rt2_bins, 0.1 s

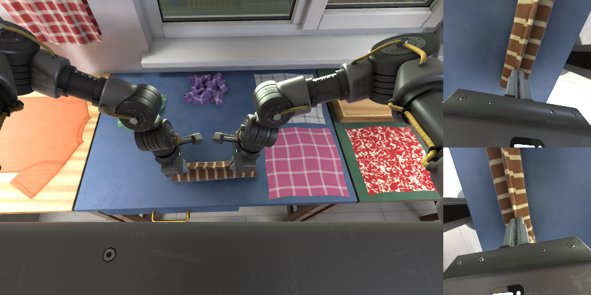R 395 -39 825, -1 25 -97, 100 8 1, 4. L 386 121 825, 1 -18 -98, -100 -8 0, 2. Base. Head 0 62. Camera 115 0 1474, 47 0 -88, 0 -100 0

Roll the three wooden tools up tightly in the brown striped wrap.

0 128 125 128 130 128 128 241 128 128 128 128 128 128 246 128 128 128 128 128
